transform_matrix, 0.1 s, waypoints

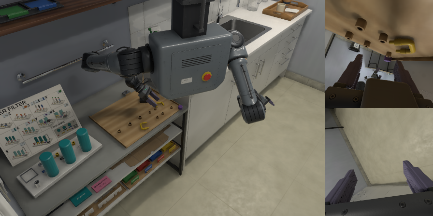R 18 -593 66, -4 -71 -70, -2 70 -71, 94. L 332 40 70, -47 -61 -64, 83 -55 -9, 65. Base. Camera -892 445 1118, 71 -26 -65, -35 -94 0
right matrix: -0.999 -0.017 -0.042 0.018 0.019 0.700 -0.714 -0.593 0.042 -0.714 -0.699 0.066; gripper: 0.094
left matrix: 0.294 0.831 -0.472 0.332 0.576 -0.548 -0.607 0.040 -0.763 -0.093 -0.640 0.070; gripper: 0.065
base: 0.000 0.000 0.000

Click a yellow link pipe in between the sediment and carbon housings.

right matrix: -0.999 -0.017 -0.042 0.018 0.019 0.700 -0.714 -0.593 0.041 -0.714 -0.699 0.066
left matrix: 0.257 0.913 -0.316 0.347 0.776 -0.390 -0.496 0.030 -0.576 -0.118 -0.809 0.066; gripper: 0.053
